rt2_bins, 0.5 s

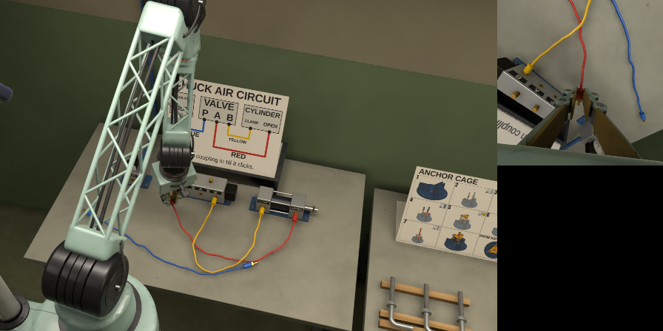R 560 4 103, 19 16 -97, -61 79 1, 15. Base. Camera -427 -402 1563, 63 9 -77, 21 -98 5

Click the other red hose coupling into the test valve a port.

0 133 83 123 128 128 55 255 128 128 128
